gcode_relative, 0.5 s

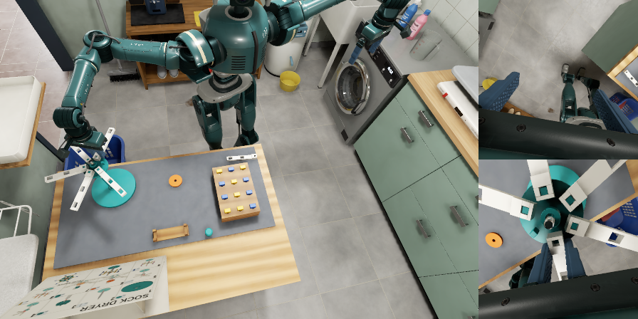R 111 -675 231, 1 1 -100, -71 -70 -1, 19. L 415 301 463, 0 0 -100, 0 -100 0, 110. Base. Camera 760 -591 1070, -35 34 -87, 59 80 7

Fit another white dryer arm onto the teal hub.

T1 G91 G1 X0.1 Y-0.2 Z-5.8 A0.0 B0.0 C0.5 S31.0
